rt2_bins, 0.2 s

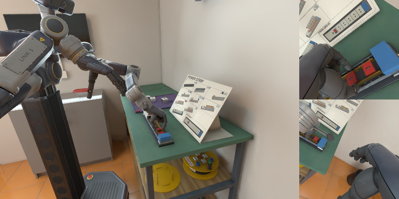R 322 -261 312, 0 0 -100, 98 17 0, 96, tips 15 -12 123, 21 106 124, 4 106 125, -13 107 122, -28 104 102. L 514 -58 43, 0 1 -100, -96 -27 0, 19, tips 15 -23 125, 15 -70 125, 6 -44 66, -10 -42 58, -22 -40 52. Base. Camera 484 -765 454, -2 95 -33, 100 0 -6

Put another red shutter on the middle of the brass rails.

0 128 128 128 128 128 128 0 128 128 128 128 128 128 128 128 128 128 128 128 128 128 128 128 128 128 128 128 128 203 127 129 128 128 127 128 128 128 130 128 130 131 127 127 130 128 128 128
